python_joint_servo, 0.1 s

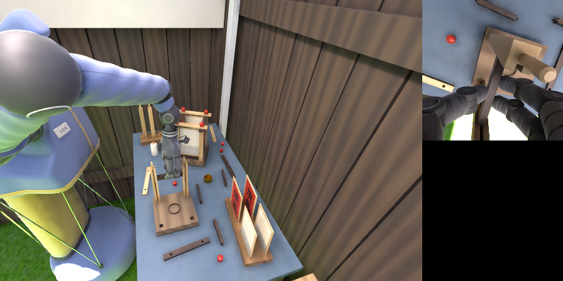R joints 130 28 -122 125 -70 24 -120, 598 -145 978, -5 -14 -99, 50 -86 10, 8, tips 0 -18 176, 15 16 177, -15 9 178. Torso joints 592. Base. Camera 735 -776 1626, 4 80 -60, 100 -1 5
arm.servo_j([2.262, 0.481, -2.135, 2.182, -1.216, 0.424, -2.101])
arm.gripper.move(0.008)
arm.move_thumb(0.000, -0.018, 0.176)
arm.move_index(0.015, 0.016, 0.177)
arm.move_middle(-0.015, 0.009, 0.178)
torso.move(0.592)
base.move(0.000, 0.000, 0.000)

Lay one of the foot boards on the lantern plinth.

arm.servo_j([2.231, 0.444, -2.158, 2.198, -1.210, 0.356, -2.059])
arm.gripper.move(0.000)
arm.move_thumb(0.000, -0.010, 0.173)
arm.move_index(0.015, 0.011, 0.176)
arm.move_middle(-0.015, 0.001, 0.174)
torso.move(0.590)
